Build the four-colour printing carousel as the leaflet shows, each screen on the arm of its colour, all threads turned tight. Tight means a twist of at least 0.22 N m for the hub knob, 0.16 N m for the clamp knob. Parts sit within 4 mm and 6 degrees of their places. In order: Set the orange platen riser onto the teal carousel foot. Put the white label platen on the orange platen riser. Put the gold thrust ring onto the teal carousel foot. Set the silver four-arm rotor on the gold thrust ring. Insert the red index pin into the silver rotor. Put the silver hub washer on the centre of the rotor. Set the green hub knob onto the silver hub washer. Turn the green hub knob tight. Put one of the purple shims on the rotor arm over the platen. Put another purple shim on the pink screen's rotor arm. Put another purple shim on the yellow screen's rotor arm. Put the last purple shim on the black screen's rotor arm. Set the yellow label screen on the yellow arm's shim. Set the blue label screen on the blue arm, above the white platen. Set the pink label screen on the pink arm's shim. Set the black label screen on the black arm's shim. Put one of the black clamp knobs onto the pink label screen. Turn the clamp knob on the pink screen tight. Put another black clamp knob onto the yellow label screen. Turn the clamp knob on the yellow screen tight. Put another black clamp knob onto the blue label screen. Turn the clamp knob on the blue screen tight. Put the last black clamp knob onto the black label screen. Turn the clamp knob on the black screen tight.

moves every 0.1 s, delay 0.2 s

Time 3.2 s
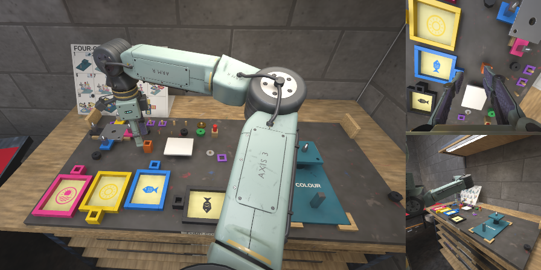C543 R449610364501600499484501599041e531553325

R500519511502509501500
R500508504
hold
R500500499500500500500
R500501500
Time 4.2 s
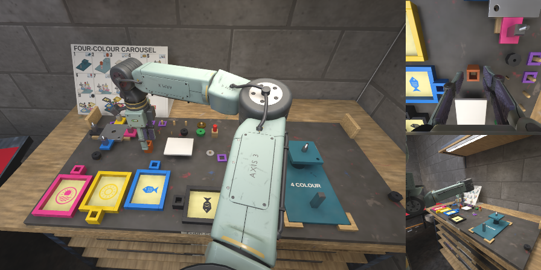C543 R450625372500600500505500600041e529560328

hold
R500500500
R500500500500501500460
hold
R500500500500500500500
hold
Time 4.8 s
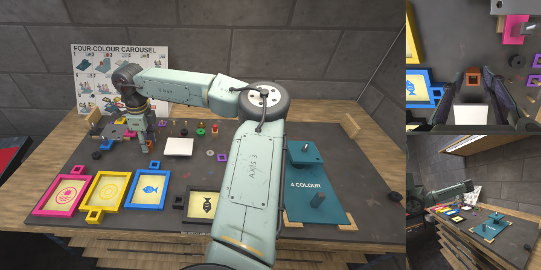C543 R449627372500600500505500600041e529562329

hold
hold
hold
hold
hold
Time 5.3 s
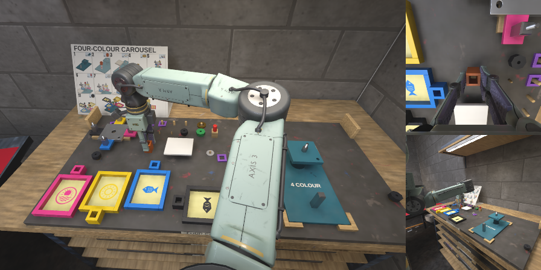C543 R449627372500600500505500600026e529562329

hold
R500491500
R502481499
R509470496
R519466492
R533470486
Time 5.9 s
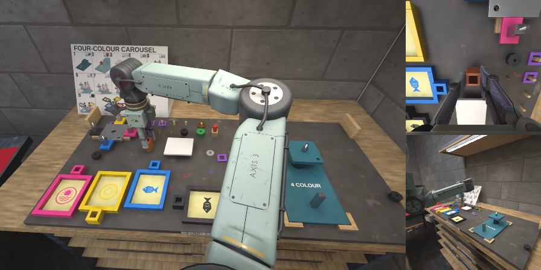C543 R450622372500600500505500600026e529560328

R544478481
R550488478
R551493477
R553496477
R553496477
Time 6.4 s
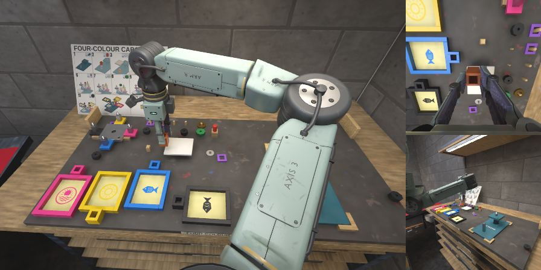C543 R470611363500600501505499600026e545553318

R553496477
R553495477
R553495477
R552495477
R552496478
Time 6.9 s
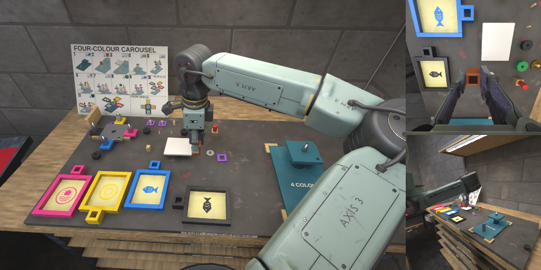C543 R497608351500600501505499600026e567553299

R552496478
R553495477
R552495477
R552495477
R552496477
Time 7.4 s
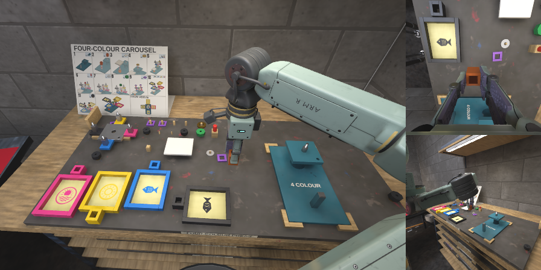C543 R524606340500600501505500600026e582556275

R552496478
R553495478e504498452
R552495478e499489453
R551496477e498494457
R553498477
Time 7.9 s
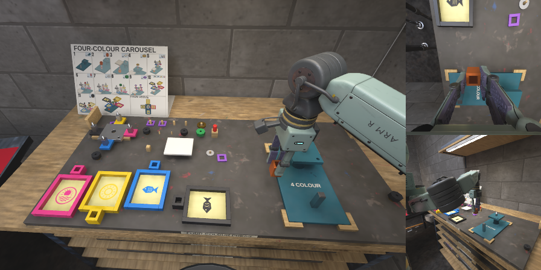C543 R550603328499600500505500600026e588560250

R551502478e496501464
R543509482e494494470
R530514486e495496479
R515510493e499503490
R506505498e500503497
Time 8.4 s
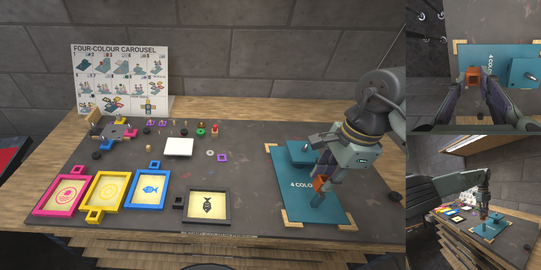C543 R575605317499600500505500600026e586558230

hold
hold
R498504501
R498509501
R498512501
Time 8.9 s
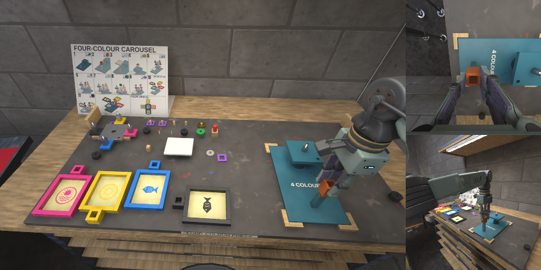C543 R577607316500600500505500600026e586559227

R499513500
R500514500
R500516500
R500516500
R500516500
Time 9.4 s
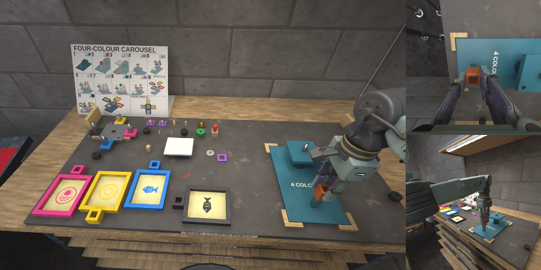C543 R577614317500600500505500600026e586561227

R500515500
R500515500
R500514500
R500512500
R500508500
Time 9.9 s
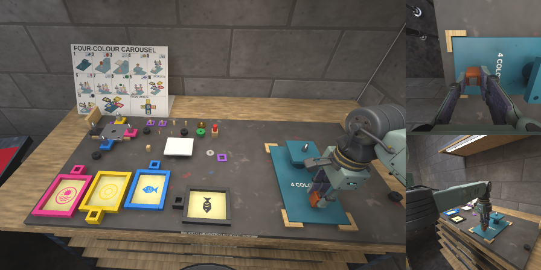C543 R577622317500600500505500600026e587565227

hold
hold
R500500500500500500510
R500500500500500500509
hold
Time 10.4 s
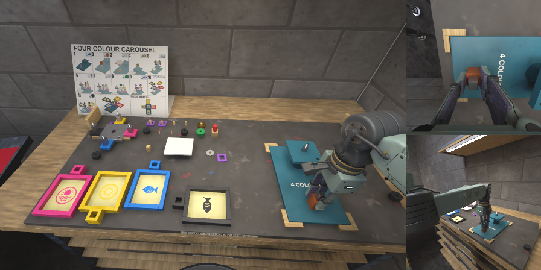C543 R577624317500600500505500600026e587567227

hold
R500499500
R500492500
R500484500
R500479500
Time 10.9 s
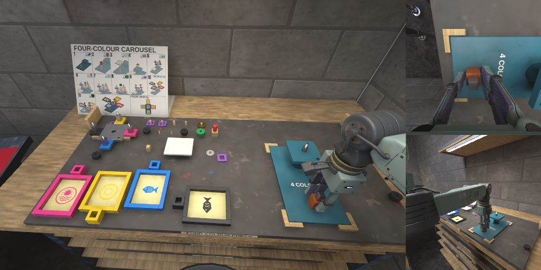C543 R577624317500600500505500600035e587567227

R499479501
R494479503
R485478508500500500506
R472477515
R460479522500500500513
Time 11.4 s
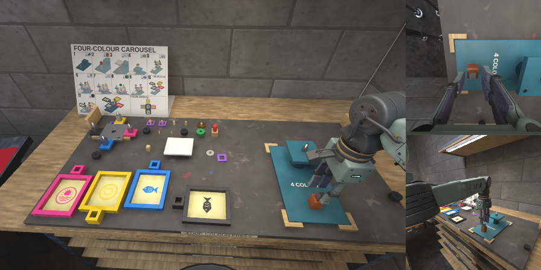C543 R575614317500600500505500600035e587562228

R454487525
R451496526500500500508
R451502526
R451505526500500501510
R450505527
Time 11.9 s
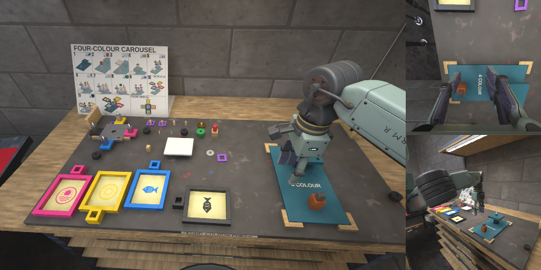C543 R554607329501600500505500600055e586554243

R450505527500500501510
R450505527
R450505527501500500510e485498550
R451505527e483501549
R451506527501500500510e479502550
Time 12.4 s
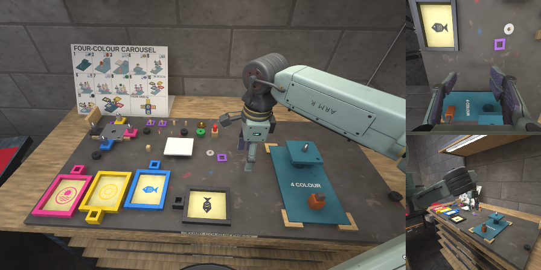C543 R528609343500600499506501600070e582551268

R450506526e475500548
R450505526500500501510e472499546
R451505527
R450506527501500501510
R451509527
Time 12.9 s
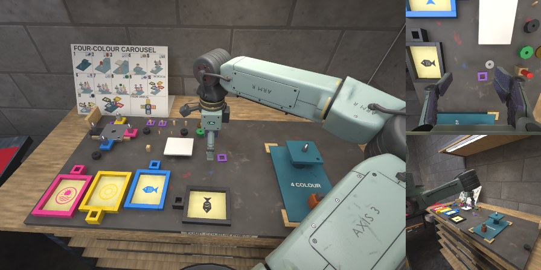C543 R503612356500600499506501600088e570551293

R453512525501500500505
R463518520
R476521513
R489515507
R497506502
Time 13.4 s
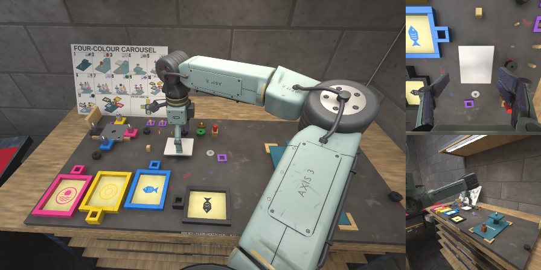C543 R480619368501600499506501600096e553553313

hold
hold
hold
hold
R500507500
R499514500
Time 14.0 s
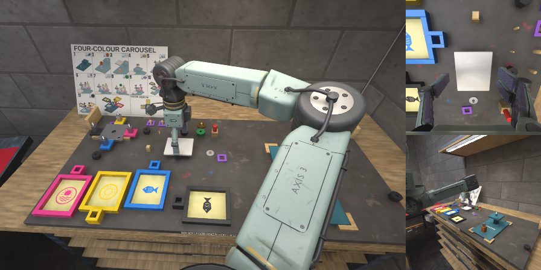C543 R478621369500600500506500600096e551555315

R499515500
R500510500
R500505500
hold
hold
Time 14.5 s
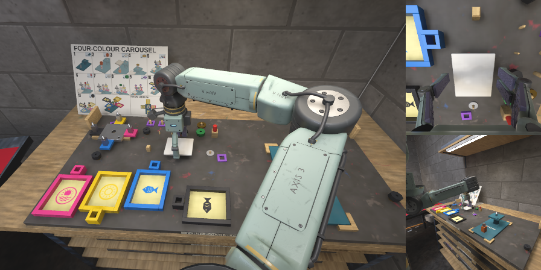C543 R478626369500600500506500600096e551557316

R500500500500499500460
R500500500500499500460
R500500500500500500460
R500500500500500500460
R500500500500500500460
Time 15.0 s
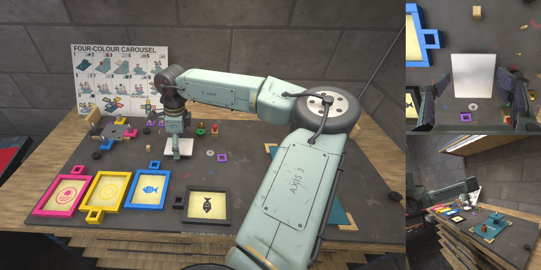C543 R478627369500600500505500600089e551558316

R500500500500500500490
R500500500500500500490
R500500500500500500490
hold
hold
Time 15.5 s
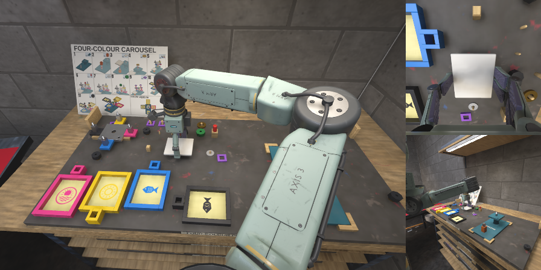C543 R478627369500600500505500600079e551558316

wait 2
R500491500
R502481499500501500500
R509472496500505500500
R519470490500510500500
R530478484500515500500e526499478
R538487479499518500500e532505473
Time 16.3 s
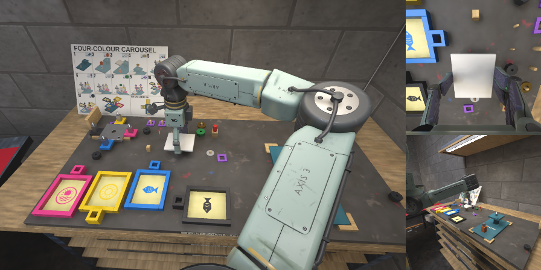C543 R481619368500600500510500600079e552554314

R543493478499520500500e533502468
R544493477499520500500
R544493476500519500500
R543493477499519500500
R543493477499519499500
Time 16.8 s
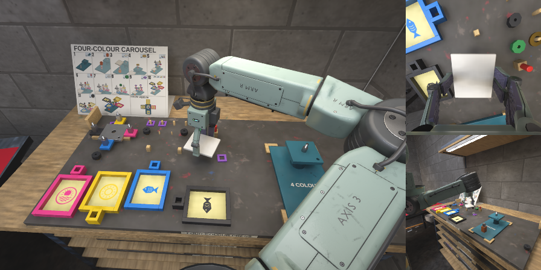C543 R501613357500600500542500591079e567553299

R544493477499520499500
R544493476500520500500e522510460
R544493476500520500500e521515460
R544493477499520500500
R544492477499519499500
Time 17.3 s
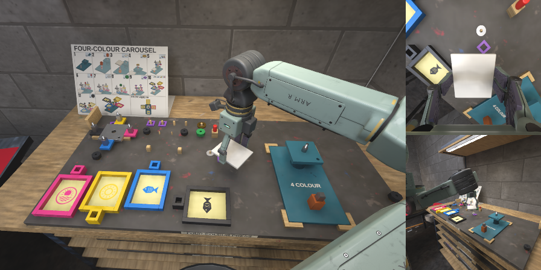C543 R523609345500600501570500571079e579551278

R543492477499519500500
R543493477500519500500
R543494477500519500500
R544493476500520499500
R544492476499520499500
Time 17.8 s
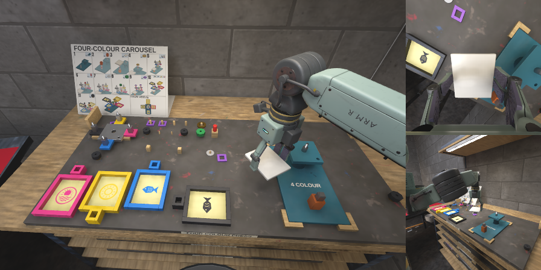C543 R545605334499600500590500544079e585553255

R543493478499519500500
R544496477500520500500
R542500478500519500500
R535507481500516499500
R526513486499512499500
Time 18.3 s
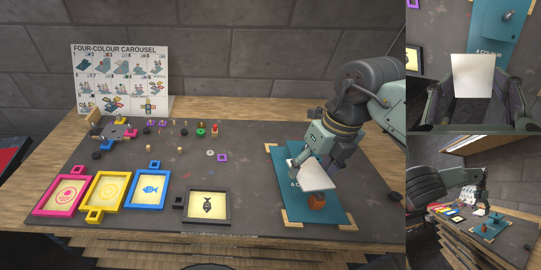C543 R568603321499600500600500509079e585553235

R514510492
R505504497500502500500
hold
hold
R499504501
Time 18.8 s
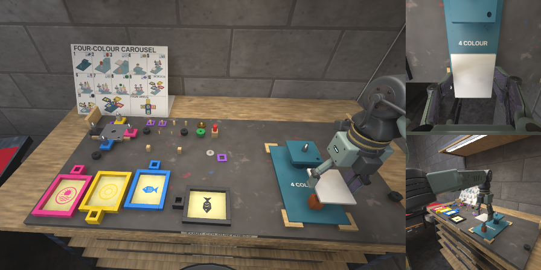C543 R577606316500600500600500495079e584555227

R499509501
R499513501
R500514500
R500513500
R500512500
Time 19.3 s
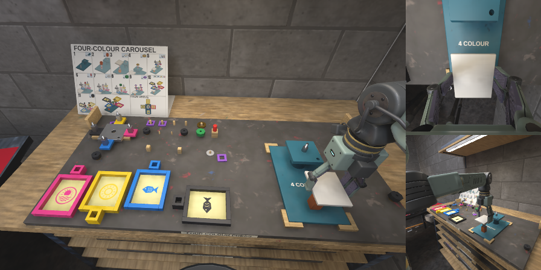C543 R577610317500600500600500495079e585556227

R500508500
hold
hold
R500500500500500500510
R500500500500500500508
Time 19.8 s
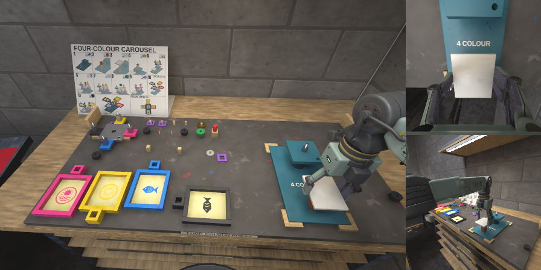C543 R577614317500600500600500495079e585558227

hold
hold
R500498500
R499490501
R496481504
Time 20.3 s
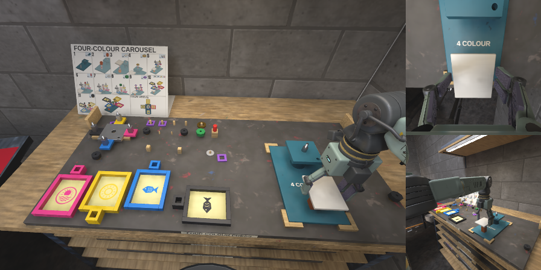C543 R577614317500600500600500495087e585558227

R486476516500500500497
R476478529500500500494
R467485538
R463493542500500500495
R461499543
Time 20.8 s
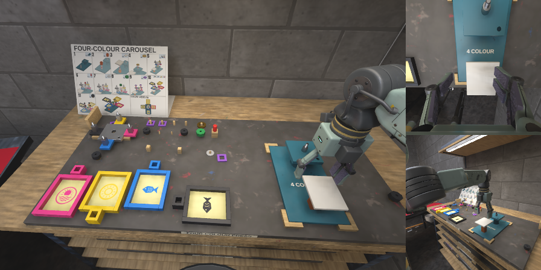C543 R570605325500600500600500495081e585553234

R462502544500501500496
R462504544
R461505545501500500495
R462506543501500500500
R462506544501500500495
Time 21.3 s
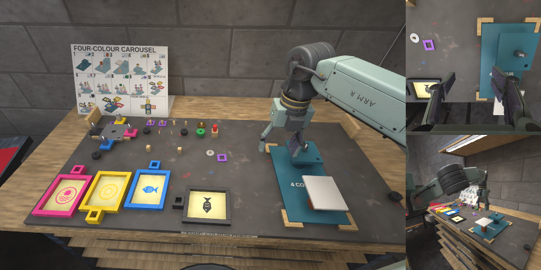C543 R550605347500600499600500494074e583549261

R462507544
R462506544501500500496
R462506544
R462506543501500500496
R461507544
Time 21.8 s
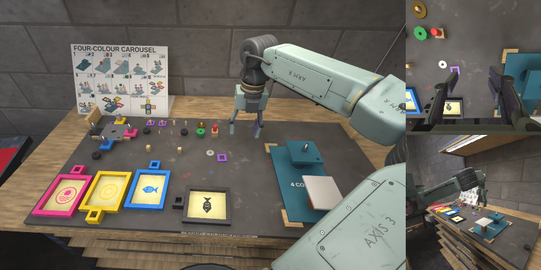C543 R531608370500600499600500494063e573549287

R462507544501500500496
R462507545
R462508544501501500496
R465515541
R469522537
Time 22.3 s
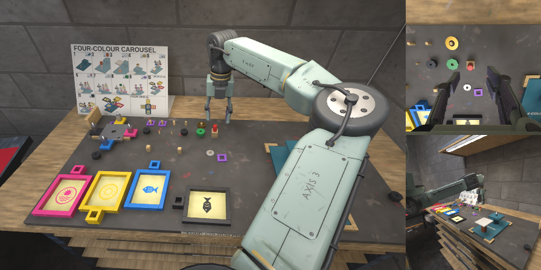C543 R511611392500600499600500494055e555553311

R477530528
R486531518
R495521508
hold
hold
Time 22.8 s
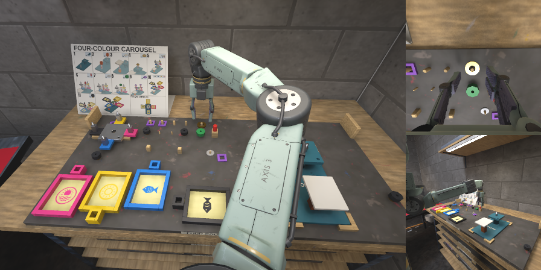C543 R498624407500600499600500493052e538562325

hold
hold
hold
R500510501
R499519501
R499521500
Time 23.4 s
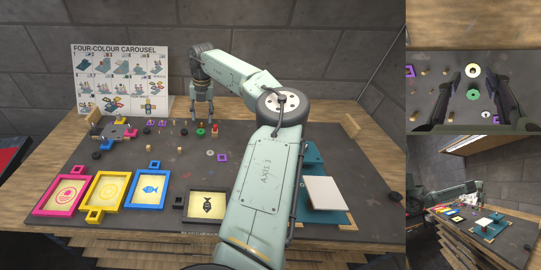C543 R498624407500600500600500493052e538563326

R499515500
hold
R500502500
hold
R500500500500500500460
